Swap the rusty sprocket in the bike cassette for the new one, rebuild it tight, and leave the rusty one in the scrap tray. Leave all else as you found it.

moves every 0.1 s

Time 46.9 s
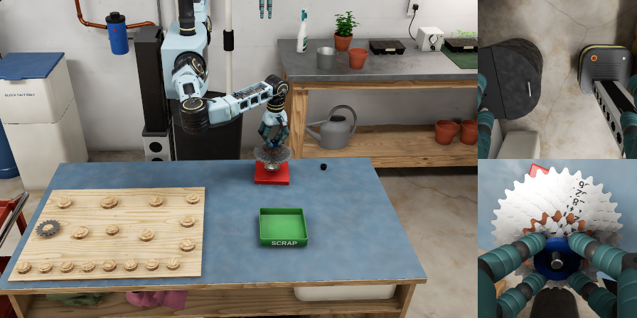C534 R529712597500600500405500469017t519483630i519517631m481516630r481483630e461666563 L532652793500600500498500400112t519566631i519434631m481434631r481566631e457613797

hold
R499499500500505500500t500503499i500494498m500495498r500506498
R499499500500514500500t500501500i500501500m500499500r500499500
R499499500500532500500t500498500i500502500m500502500r500498500
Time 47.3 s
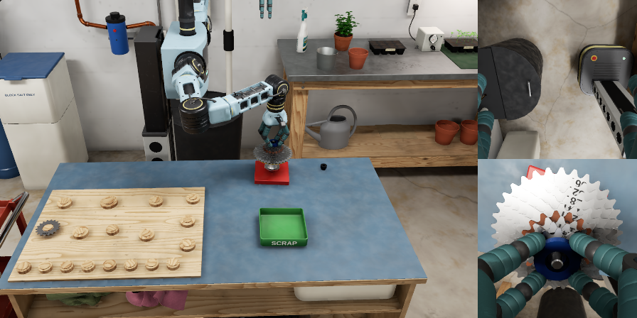C534 R529712597500600500402500479019t519483630i519518631m481518631r481482631e461666563 L532652793500600500498500400112t519566631i519434631m481434631r481566631e457613797

R499500500500550500500t500496500i500504500m500504500r500496500
R499500500500563500500t500496500i500504500r500496500
R499500500500568500500
R499499500500570500500
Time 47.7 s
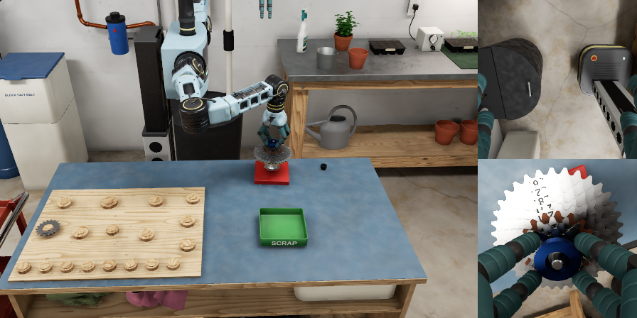C534 R529712597500600500413500549027t519478630i519522631m481521631r481478631e461666563 L532652793500600500498500400112t519566631i519434631m481434631r481566631e457613797

R499499500500570500500t500499500i500502500m500502500r500499500e502498500
R499500500500570500500t499498500r500499500
R499500500500570500500m500502500
R499500501500570500500i500501500
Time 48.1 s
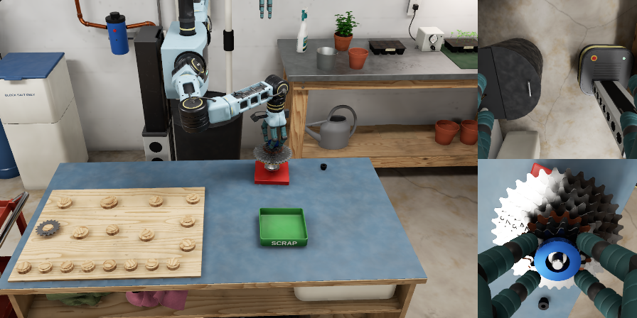C534 R529712597500600500477500597030t518477631i519523631m481523631r481477631e461665563 L532652793500600500498500400112t519566631i519434631m481434631r481566631e457613797

R499499501500570500500r500499500
R499499500500570500500
R499500500500570500500
R499500500500570500500
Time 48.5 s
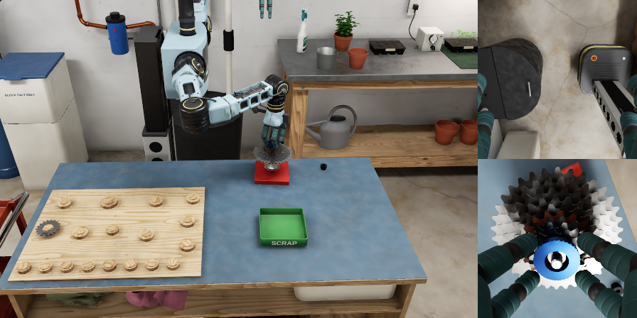C534 R529712597500600500556500583031t518476631i519524631m481523631r481476631e461665563 L532652793500600500498500400112t519566631i519434631m481434631r481566631e457613797

R498500500500570500500
R498500500500570500500
R499500500500570500500
R499499500500570500500
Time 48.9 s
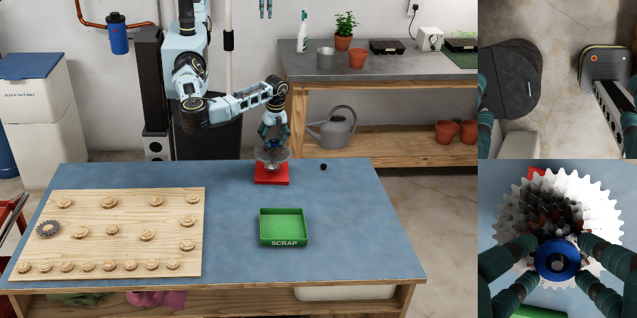C534 R529712597500600500599500515031t518476631i519524631m481524631r481476631e461666563 L532652793500600500498500400112t519566631i519434631m481434631r481566631e457613797

R499499500500570500500
R499499500500570499500
R499500500500570499500
R499500500500570499500
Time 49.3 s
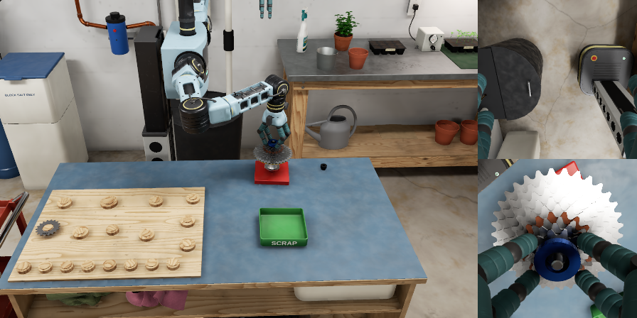C534 R529712597500600500578500437031t518476631i519524631m481524631r481476631e461666563 L532652793500600500498500400112t519566631i519434631m481434631r481566631e457613797

R499500500500570500500
R499500500500570500500
R499500500500570500500
R498499500500570500500
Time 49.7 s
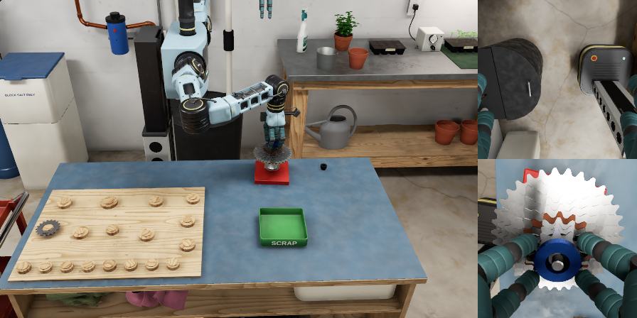C534 R529712597500600500506500400031t518476631i519524631m481524631r481476631e461666563 L532652793500600500498500400112t519566631i519434631m481434631r481566631e457613797

R498499500500567500500
R499499500500547500500
R499500500500525500500
hold
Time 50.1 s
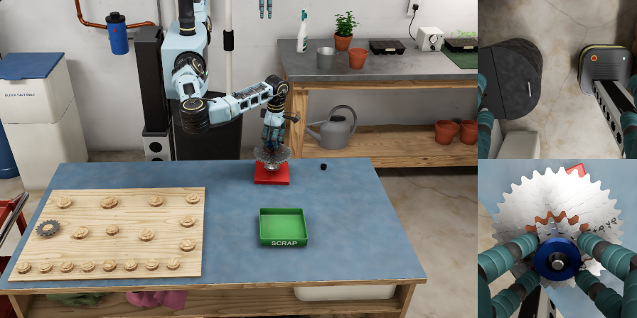C534 R529712597500600500456500410031t518476631i519524631m481524631r481476631e461666563 L532652793500600500498500400112t519566631i519434631m481434631r481566631e457613797

hold
hold
hold
R499499500500498500500t500504500i500495500m500496500r500504500
R499499500500495500500
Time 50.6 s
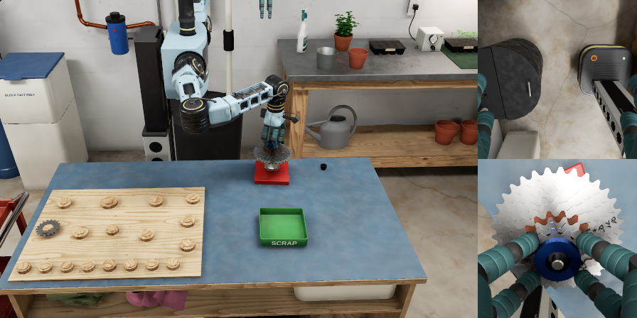C534 R529712597500600500456500410027t518478631i519522631m481522631r481478631e461666563 L532652793500600500498500400112t519566631i519434631m481434631r481566631e457613797

R499499500500493499500i500495500m500496500r500504500
R499499500500491499500t500504500i500495500m500496500r500504500
R499499500500482500500i500495500m500496500r500504500
R499499500500470500500t500501501i500500499m500501501r500504501
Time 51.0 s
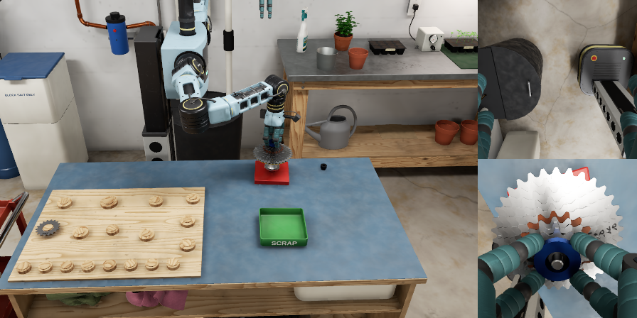C534 R529712597500600500470500404020t518482631i519518632m481518631r481481631e461666563 L532652793500600500498500400112t519566631i519434631m481434631r481566631e457613797

R499500500500454500500t500501500i500496499m500498500r500502500
R499500500500440500500t500504499i500491497m500493498r500507498
R499500500500432500500t500507497i500486495m500488495r500511495
R499499500500428500500t500507497i500486495m500487495r500512495
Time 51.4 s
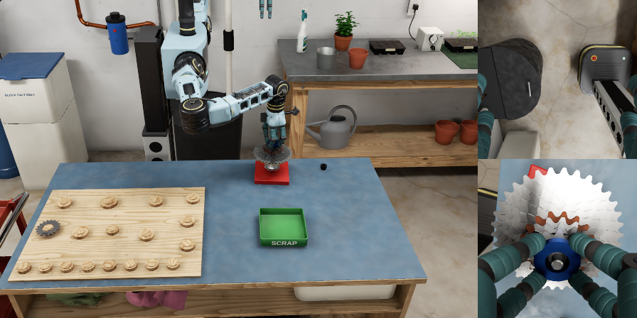C534 R529712597500600500538500408017t519483630i519517631m481517630r481483631e461666563 L532652793500600500498500400112t519566631i519434631m481434631r481566631e457613797

R499499500500427500500e501496499
R499499500500427500500i500488496m500489496
R499499500500427500500
R498499500500427500500m500490496
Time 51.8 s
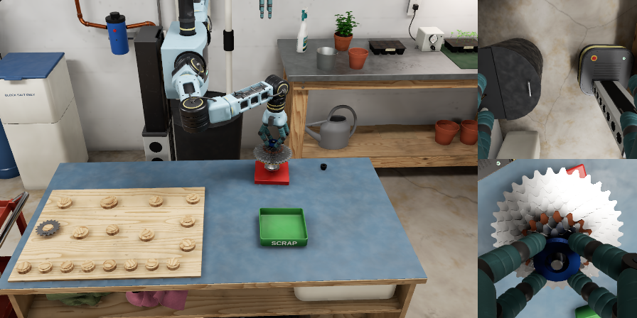C534 R529712597500600500595500469017t519483630i519517631m481516630r481483631e461665563 L532652793500600500498500400112t519566631i519434631m481434631r481566631e457613797

R498498500500427500500
R499498500500427500500
R499498500500427500500
R499498500500427500500
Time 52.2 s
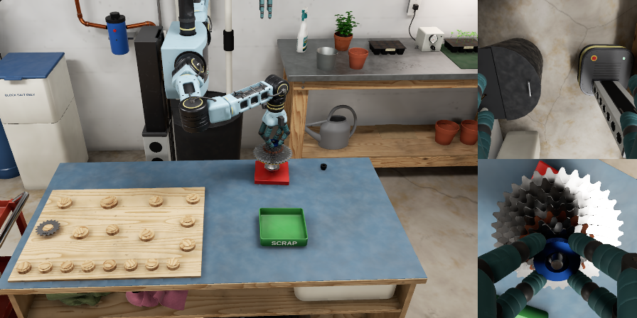C534 R529712597500600500585500552017t519483630i519517631m481516630r481483631e461665563 L532652793500600500498500400112t519566631i519434631m481434631r481566631e457613797

R499498500500427500500
R499498500500428500500
R499498500500428500500
R499498500500427500500
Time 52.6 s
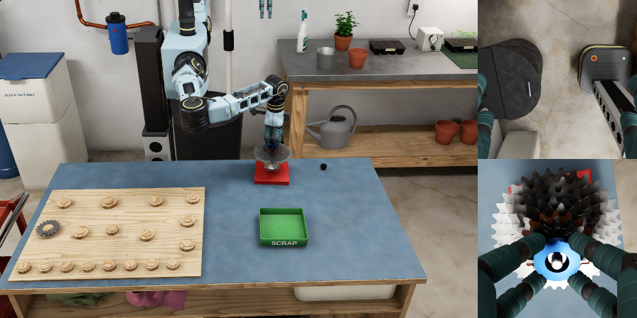C534 R529712597500600500517500599017t519483630i519517631m481516630r481483631e461665563 L532652793500600500498500400112t519566631i519434631m481434631r481566631e457613797

R499498500500427500500
R499498500500427500500
R499498500500427500500
R499498500500427500500
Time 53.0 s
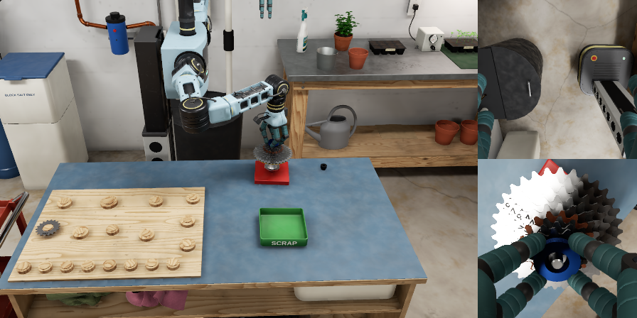C534 R529712597500600500436500577017t519483630i519517631m481517630r481483631e461665563 L532652793500600500498500400112t519566631i519434631m481434631r481566631e457613797

R499498500500427499500
R499499500500427499500
R498500500500427500500
R498499500500431500500
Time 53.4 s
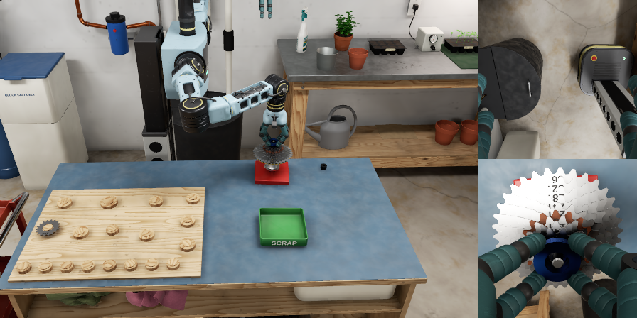C534 R529712597500600500400500501017t519483630i519517631m481517630r481483630e461665563 L532652793500600500498500400112t519566631i519434631m481434631r481566631e457613797

R498498500500451500500
R499496500500474500500
hold
Rt499505498i501490496m501492497r501510496
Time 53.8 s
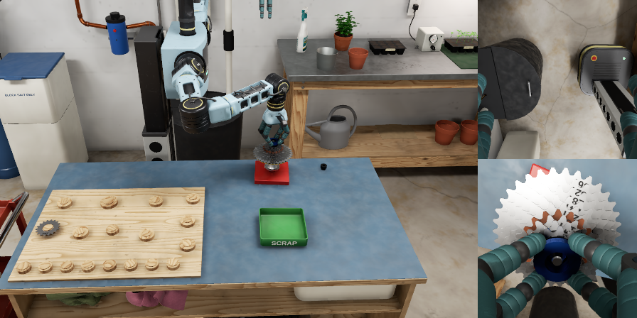C534 R529711597499600500405500469017t519483630i519517631m481517630r481483630e461665563 L532652793500600500498500400112t519566631i519434631m481434631r481566631e457613797

Rt499503499i501492497m501494498r501508497
R499499500i501492497m501493498r501508497
Ri501492497m501493498r501508497
Ri501492498m501493498
R499495500
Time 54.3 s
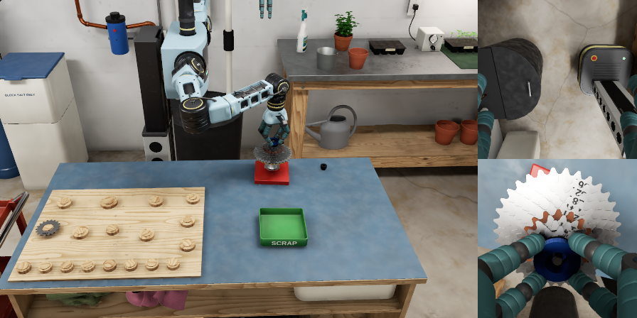C534 R529711597499600500405500469018t518483630i519517631m481517630r481483630e461665563 L532652793500600500498500400112t519566631i519434631m481434631r481566631e457613797

R499487500500500499500
R496479495500502499500
R490473486500506499500
R482478474500512500500
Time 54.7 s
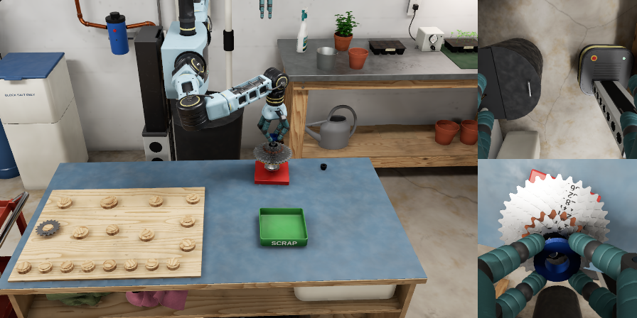C534 R527704594501600500404501473018t518483630i519517631m481517631r481483630e460663562 L533652793500600500498500400112t519566631i519434631m481434631r481566631e457613797

R475490461500519500500
R471507454500524500500e452456503
R470522452500527500500e455461507
R472534455500529500500t500505499i501490496m501491497r501509497e466469509
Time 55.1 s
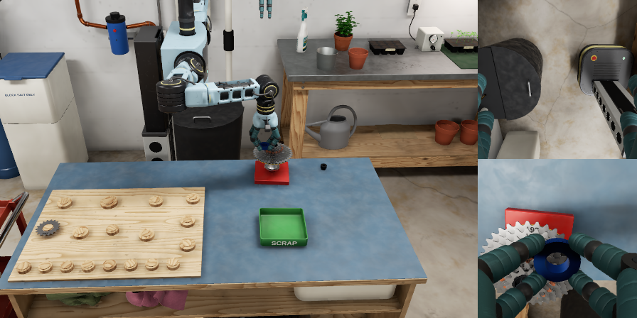C534 R518707579501600500400501501018t518483630i519517631m481517631r481483630e445649563 L532652793500600500498500400112t519566631i519434631m481434631r481566631e457613797

R474542458499529500500i501489496m501490497r501510497e476477508
R476546461499529500500t500507498i501488495m501489496r501511496
R476548463499529500500i501488496m501489496r501512496
R476549463500529500500i501489496m501489496r501512496
